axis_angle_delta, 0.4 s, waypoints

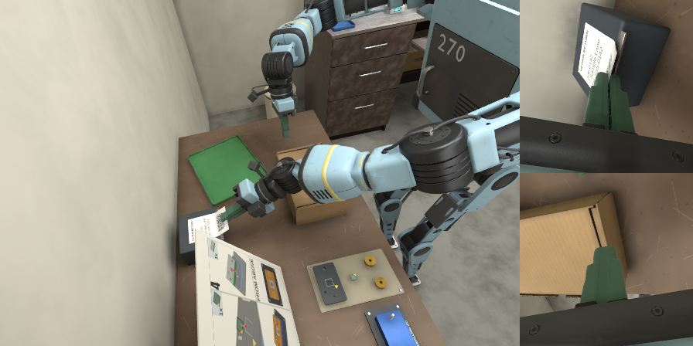R 494 -135 937, 0 26 -97, 0 -97 -26, 0. L 723 99 893, 87 3 -49, -49 -2 -87, 0. Base. Camera 643 529 1505, -5 -67 -74, -97 19 -11

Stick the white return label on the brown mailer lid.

right position: 0.1 0.0 0.1
left position: -3.3 -1.4 6.0; rotation: 0.23 0.95 -0.22 0.5; gripper: 0.0
base: 0.0 0.0 0.0
